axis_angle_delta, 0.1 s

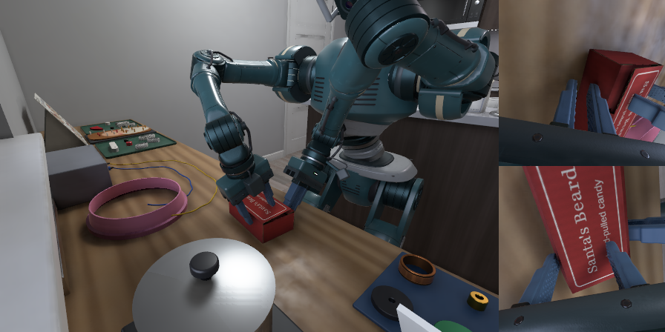R 409 -15 838, -37 5 -93, -92 13 37, 58. L 319 -1 811, 56 -8 -82, 81 -11 57, 14. Base. Camera 744 344 1147, -60 -70 -38, -75 66 -3

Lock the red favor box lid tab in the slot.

right position: -0.2 0.0 -0.8; rotation: -0.69 0.18 0.70 0.2; gripper: 5.8
left position: 0.2 0.0 0.0; rotation: 0.06 -0.90 0.44 0.3; gripper: 1.5
base: 0.0 0.0 0.0
